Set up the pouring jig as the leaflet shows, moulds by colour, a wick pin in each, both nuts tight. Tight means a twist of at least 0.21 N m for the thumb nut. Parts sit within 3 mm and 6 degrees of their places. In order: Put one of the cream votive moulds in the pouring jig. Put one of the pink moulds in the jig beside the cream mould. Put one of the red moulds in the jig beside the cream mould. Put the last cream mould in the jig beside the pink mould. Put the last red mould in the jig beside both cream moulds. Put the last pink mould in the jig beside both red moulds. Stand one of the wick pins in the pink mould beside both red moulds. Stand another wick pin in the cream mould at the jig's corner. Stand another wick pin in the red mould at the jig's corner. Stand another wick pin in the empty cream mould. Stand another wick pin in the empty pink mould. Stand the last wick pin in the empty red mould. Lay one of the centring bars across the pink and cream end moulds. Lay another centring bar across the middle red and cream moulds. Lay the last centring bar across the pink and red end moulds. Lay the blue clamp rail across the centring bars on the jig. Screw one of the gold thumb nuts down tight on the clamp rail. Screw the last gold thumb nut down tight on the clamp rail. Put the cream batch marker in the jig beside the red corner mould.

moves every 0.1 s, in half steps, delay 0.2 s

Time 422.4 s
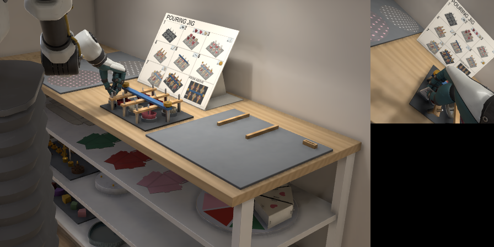C522 R439643682504600504571494571000t515539624i523554625m506553626r490543556l478542551e419586582

hold
hold
hold
R498496498500502498500
R498498498500506498500
R498500500501506496500
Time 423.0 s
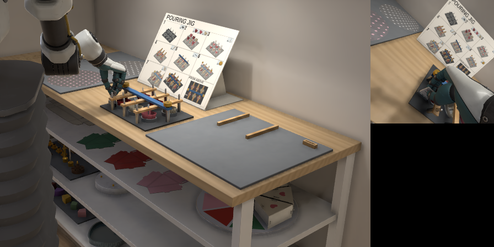C522 R440643682504600503570495571000t515539624i523554625m506553626r490543556l478542551e419586582

R498502500499502496500
R496504499497500493500
R494506501495500491500
R494506501495500491500
R494506501495500491500
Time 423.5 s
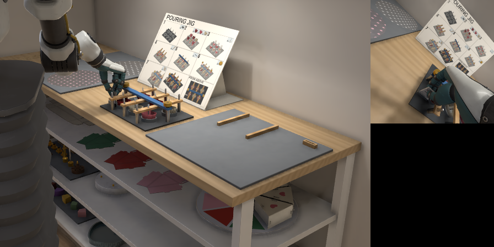C522 R440644682507600502572493569000t515539624i523554625m506553626r490543556l478542551e418584584

R496504499
R498500498498500498500
R498500498
R500496498
R500496498502500502500
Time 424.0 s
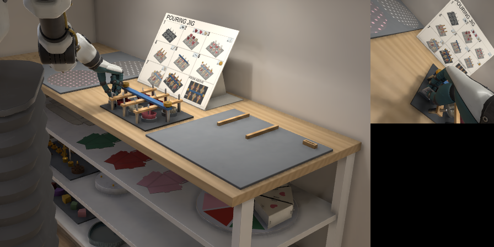C522 R439645682513599499572492569000t515539624i523554625m506553626r490543556l478542551e416580588

hold
hold
hold
hold
R499498496t501508497i500495498m499495497
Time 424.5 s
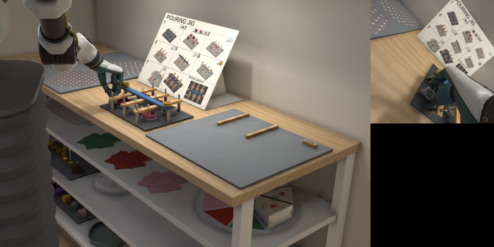C522 R439645682512599499572492569000t515539624i523554625m506553626r490543556l478542551e416580587

Rt500501500i500499500m500499500
Rt500498500i500502500m500502500
Rt500497500i500504500m500504500
Rt500493500i500508500m500510500r500499501l500499501
Rt500493500m500509500r500499502l500500503
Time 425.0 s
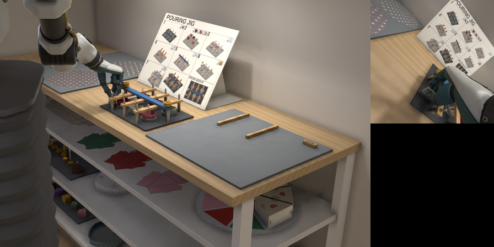C522 R439646682512599499572492569003t515537624i523555625m506554626r490543556l478542551e416580587

Rt500496500i500504500m500506500r500498506l500499504
Rr500499504l501497504
R500490498r500497504l501498505
R500476498r500498504l500500503
R498462498l500501503
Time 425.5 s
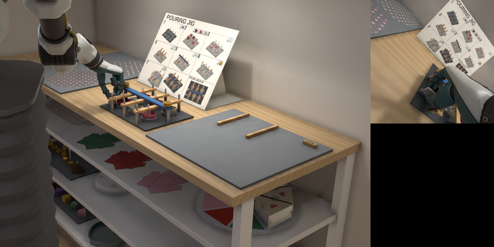C522 R439646682512599499572492569016t515531624i523562625m506562626r490541561l478539555e416581587

R496452497l501500502
R498446498m500499499r500501501l501500501
R498444498r500501501l501499501
R498452498r500501501
R498470498r500501501
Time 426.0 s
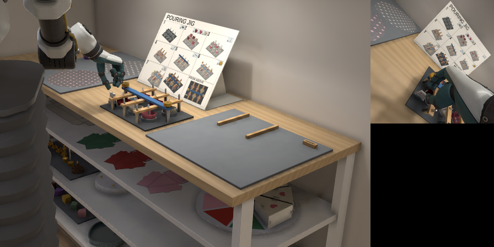C522 R439636682512599499572492569016t515531624i523562625m506562625r490539565l479540559e416583585

hold
hold
R505474482t500496500i500504500m500505500
R509450465t500484500i500516500m500517500
R516428446t500473500i500526500m500524501
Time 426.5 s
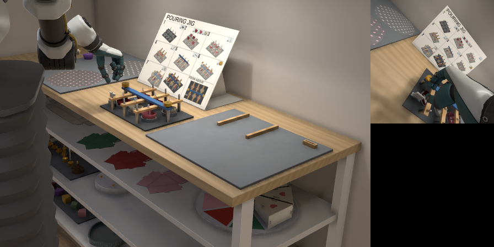C522 R439631682512599499572492569016t515531624i523562625m506562625r490540566l479539560e416583584

R520418434t500465500i500535500m500530502
R520422432t500472499i500529499m500529500
R517434440t500482498
R513452455
R509466467
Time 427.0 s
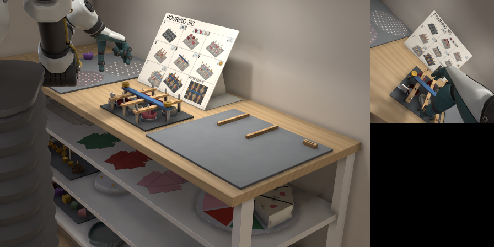C522 R444613668512599500572491569095t515492624i524603625m506601626r490540566l479539560e419592575

R505480480
hold
R498496498
hold
hold
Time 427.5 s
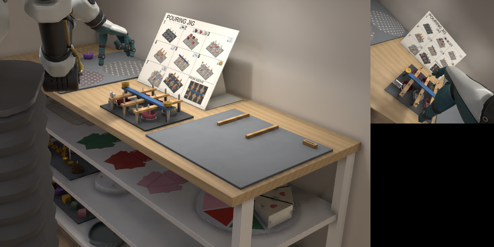C522 R446608662512599499572492569096t515488623i524605624m506606625r490540566l479539560e420594572

hold
hold
hold
hold
hold
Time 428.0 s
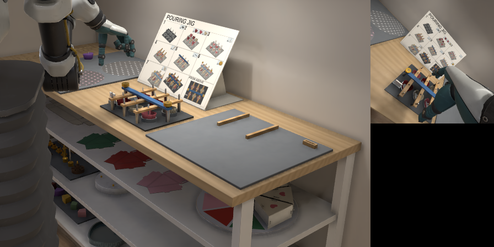C522 R446608662512599499572492569096t515488623i524605624m506606625r490540566l479539560e420594572

hold
hold
hold
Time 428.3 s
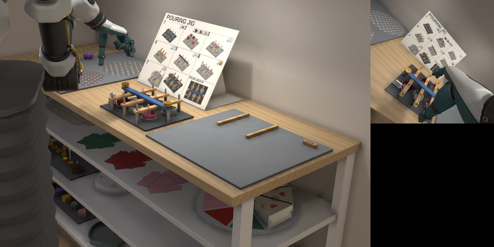C522 R446608662512599499572492569096t515488623i524605624m506606625r490540566l479539560e420594572

hold
hold
hold
hold
hold
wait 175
done
